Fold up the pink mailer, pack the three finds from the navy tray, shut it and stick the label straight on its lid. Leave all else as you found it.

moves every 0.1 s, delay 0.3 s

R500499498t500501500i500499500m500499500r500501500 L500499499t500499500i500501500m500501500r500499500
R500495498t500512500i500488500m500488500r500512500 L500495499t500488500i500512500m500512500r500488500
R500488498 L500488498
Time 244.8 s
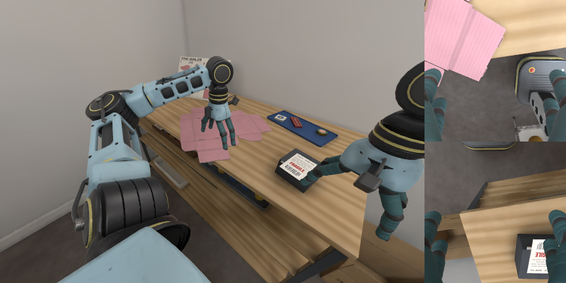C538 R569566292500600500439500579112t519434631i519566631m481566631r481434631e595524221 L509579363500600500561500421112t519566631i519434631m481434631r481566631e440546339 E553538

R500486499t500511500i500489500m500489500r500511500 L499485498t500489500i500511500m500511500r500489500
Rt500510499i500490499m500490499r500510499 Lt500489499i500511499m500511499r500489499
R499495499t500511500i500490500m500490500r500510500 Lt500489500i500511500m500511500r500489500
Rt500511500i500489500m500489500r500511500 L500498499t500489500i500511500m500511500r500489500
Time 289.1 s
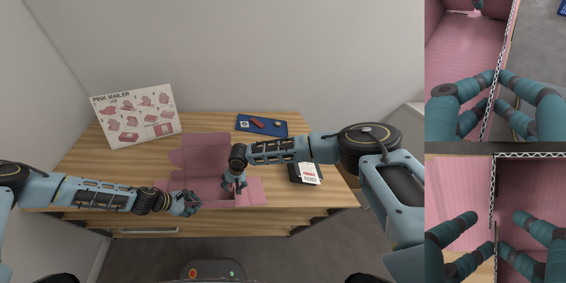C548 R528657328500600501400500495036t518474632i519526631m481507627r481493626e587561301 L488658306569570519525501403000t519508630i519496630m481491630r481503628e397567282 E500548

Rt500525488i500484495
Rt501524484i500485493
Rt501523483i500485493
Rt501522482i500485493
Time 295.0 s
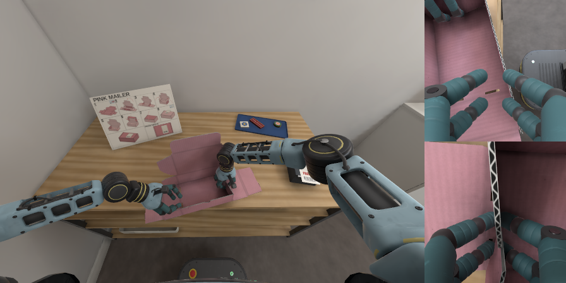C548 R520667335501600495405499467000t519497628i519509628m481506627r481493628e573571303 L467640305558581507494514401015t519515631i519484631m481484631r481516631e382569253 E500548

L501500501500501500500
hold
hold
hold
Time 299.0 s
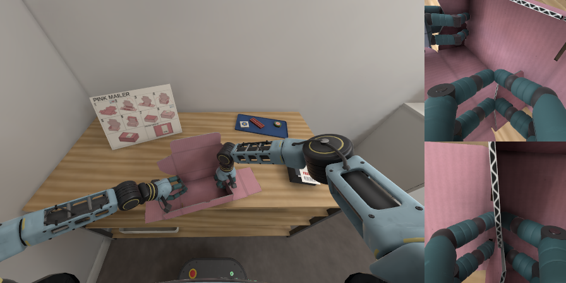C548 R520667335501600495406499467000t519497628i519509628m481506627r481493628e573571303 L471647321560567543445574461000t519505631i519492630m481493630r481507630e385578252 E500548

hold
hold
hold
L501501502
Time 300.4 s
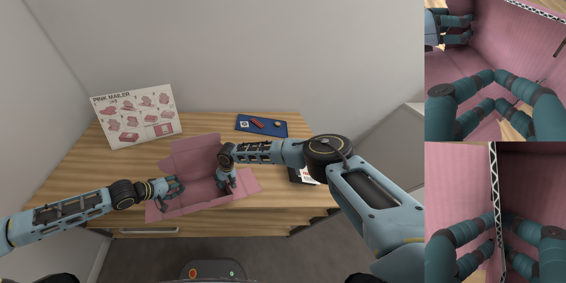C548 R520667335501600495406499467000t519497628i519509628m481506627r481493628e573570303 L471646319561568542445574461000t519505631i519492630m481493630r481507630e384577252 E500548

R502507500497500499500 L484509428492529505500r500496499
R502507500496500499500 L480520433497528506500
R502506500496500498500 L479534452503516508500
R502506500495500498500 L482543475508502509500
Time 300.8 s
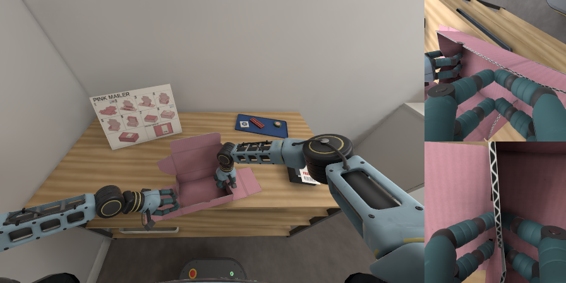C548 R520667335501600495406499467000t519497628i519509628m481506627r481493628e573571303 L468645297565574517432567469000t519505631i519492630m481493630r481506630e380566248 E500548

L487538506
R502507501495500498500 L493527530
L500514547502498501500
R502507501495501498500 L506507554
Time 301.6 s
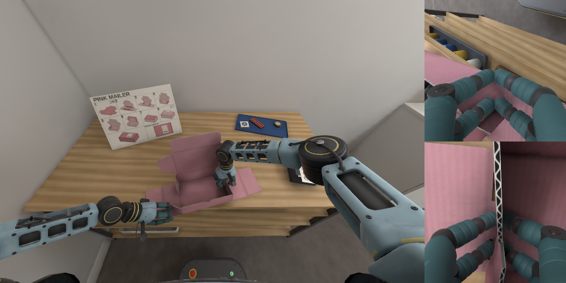C548 R520667336503599489405499467000t519497628i519509628m481506627r481493628e571572303 L463661304559579516424562479000t519505631i519492630m481493630r481506631e383574251 E500548

L542499519500508500500e522521529
L544498501500509501500t500498499
L539498488500508501500
L531497483500506500500
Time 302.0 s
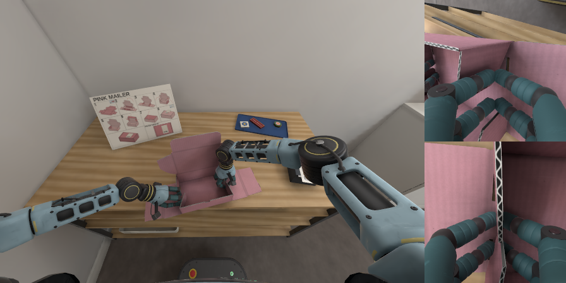C548 R520667335502599489406499467000t519497628i519509628m481506627r481493628e571572302 L474660315561579512423562484000t519505631i519493630m481493630r481506631e390583260 E500548

L519498486500504500500
L508498493
L492492506500499500500
L478481516500496500500t500499499
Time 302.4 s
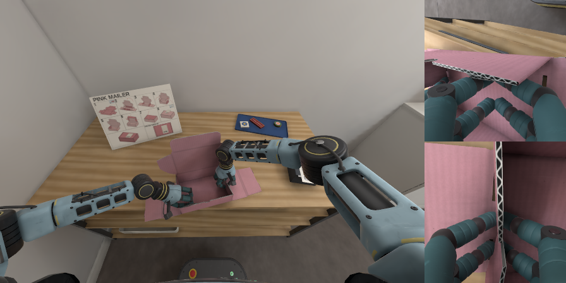C548 R520667335502599489406499467000t519497628i519509628m481506627r481493627e570572302 L482660311561579508422561489000t519506631i519493630m481493630r481506631e393586264 E500548

L467463517
L463452509501496498500
L462461490504495490500t500498499
L463480473507491482500
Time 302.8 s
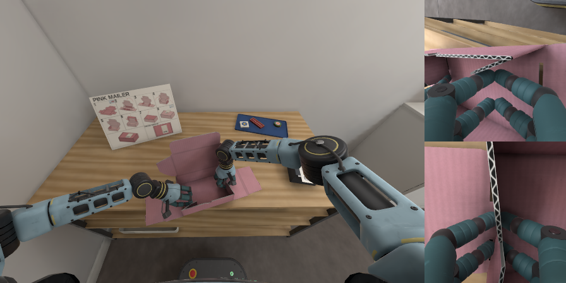C548 R520667335502599489406499467000t519497628i519509628m481506627r481494627e570572302 L478655314560579510422561487000t519506630i519493630m481493630r481506631e390582263 E500548

L465497465509488478500
L470508469508488482500
L476513476507488487500
L481516480505490491500e497497477
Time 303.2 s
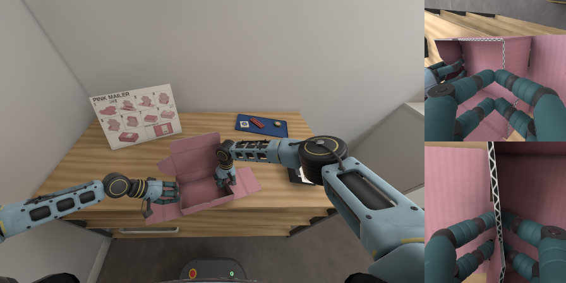C548 R520667335502599489406499467000t519497628i519509628m481506627r481493627e570572302 L466645308571568519434573486000t519506630i519493630m481493630r481506631e381570250 E500548

L485516480503491491500e499504476
L487515480503492491500e502512470
L486518477504490489500e507523454
R502507499499501499500 L479525470505486486500r500497498e518536431
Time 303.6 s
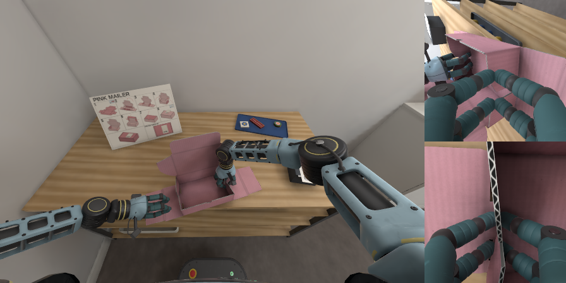C548 R520667335502599489406499467000t519497628i519509628m481506627r481493627e571572302 L460649301577556531447583483000t519506630i519493630m481493630r481506631e379567241 E500548

L471534462506481483500e535547411
R502507498500501500500 L462544456508476481500e559556402
R502507498500500500500 L460552454509472480500e582563411
R502507498501500500500 L463559463512469482500r500497499e598570439
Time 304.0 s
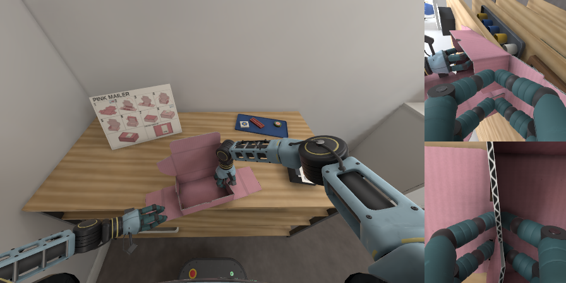C548 R520667335502599490406499467000t519497628i519509628m481506627r481493627e571571303 L453656291579539547465592482000t519506630i519493630m481493630r481506630e384577223 E500548

L471561479514468484500e602573477
R501507499501501500500 L487548505512475489500e585563507
R501507499 L502530530508484493500e563548524
R501507499500500500500 L511511548504492497500e541532526
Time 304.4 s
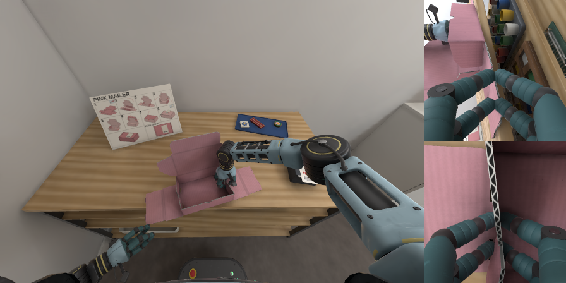C548 R520667336502600492406499467000t519497628i519509628m481506627r481493627e572571303 L439674282564516575489599488000t519506630i519493630m481493630r481506630e411598201 E500548

L510499553e524521523
L507495541
hold
hold
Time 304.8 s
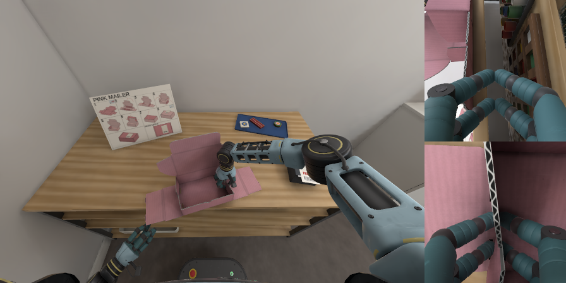C548 R520667335501600494406499467000t519497628i519509628m481506627r481493627e572571302 L440678295557509582495600493000t519506630i519493630m481493630r481506630e427611208 E500548

R502507498
Lr500496499
hold
L501495501t500499500i500501499m500501499r500498499
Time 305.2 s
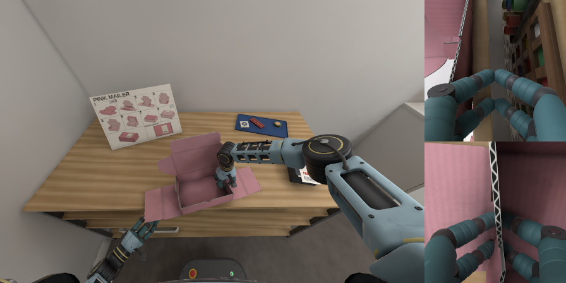C548 R520667335501600494406499467000t519497628i519509628m481506627r481493627e573571303 L441677299556509582495600493000t519506630i519493630m481493630r481506630e429612210 E500548

L501486501t500511501i500491501m500491501r500510500
L502476501t500524501i500478501m500478501r500523501
L501470501t500527501i500474501m500474501r500527501
L502467500t500519500i500476500
L503467501500501499500i500482499
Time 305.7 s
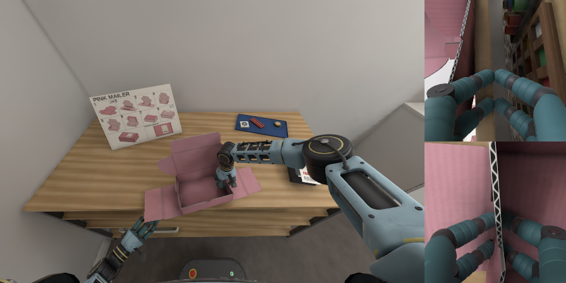C548 R520667335501600494406499467000t519497628i519509628m481506627r481493627e573571302 L441674299556509582494600493013t519515631i519486631m481486631r481513631e428611207 E500548

L505467503500503499500i500487499m500496500e489486484
L509467506500505499500r500501500e485487490
L511470511500508500500
L513476516499511501500t500499500i500497500
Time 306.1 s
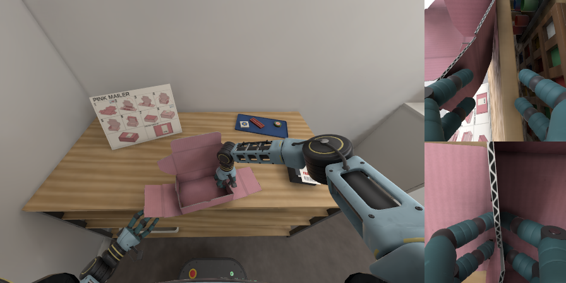C548 R520667335501600494406499467000t519497628i519509628m481506627r481493628e573571303 L442663299557510582495600492053t519534631i519464631m481467631r481533632e427607201 E500548

L513481521499514501500i500499500
L513484524498515502500i500501501
L513486525498516502500i500502501
L514490525497517503500i500502501
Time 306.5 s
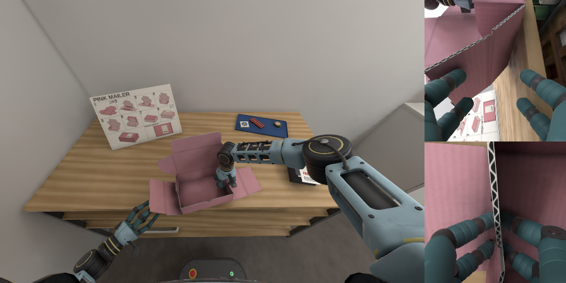C548 R520667335501600494406499467000t519497628i519509628m481506627r481493627e573571303 L445655303565511575493599492056t519534631i519461630m481466631r481533632e420604201 E500548

L516495525497518504500i500502501
L517498525496519505500i500502501
L516499523495518507500i500502500
L516499519493517511500i500502500e472492540
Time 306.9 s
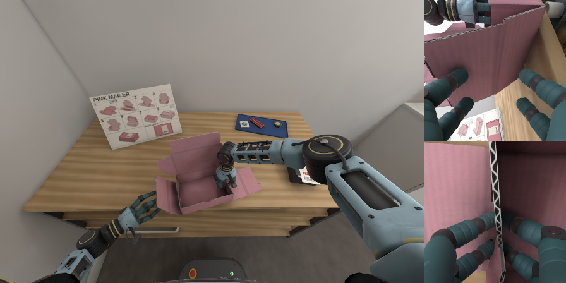C548 R520667335501600494406499467000t519497628i519509628m481506627r481493627e573571302 L450652311578514561489599491053t519533631i519464631m481466631r481533632e411605212 E500548

L517499516492516515500
L518498514492516518500i500501500
L519497512491514521500i500501500
L519496510490512526500
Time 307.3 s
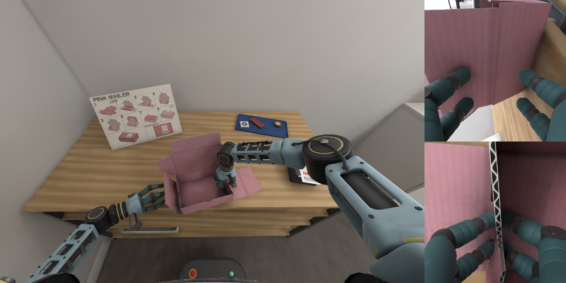C548 R520667335501600494406499467000t519497628i519509628m481506627r481493627e573571302 L455651316586523545479597489051t519533631i519466631m481466631r481533632e403603225 E500548

L520496508489509530500i500501500
L521495508489507533500
L521496507489505534500
L521498507490503536500
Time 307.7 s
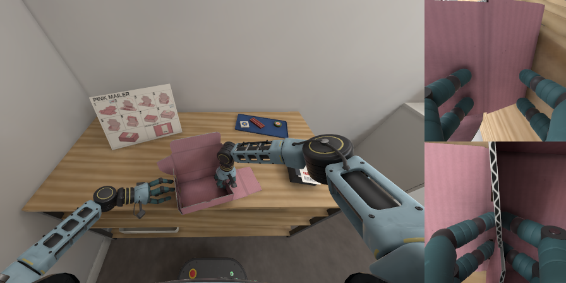C548 R520667335501600494406499467000t519497628i519509628m481506627r481493627e573571302 L461651320583548528455588484050t519533631i519467631m481466631r481533632e394596237 E500548

L519501506490501537500m500499500
L519502506490500538500
L516502506491499533500i500499500m500499500
L511501505494499522500m500499500
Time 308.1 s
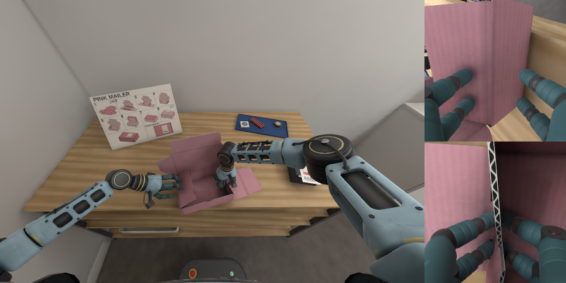C548 R521667335501600494406499467000t519497628i519509628m481506627r481493627e573571302 L467651321556581515422558479049t519533631i519468631m481468631r481533632e394593251 E500548

hold
L503500500m500499500
hold
hold
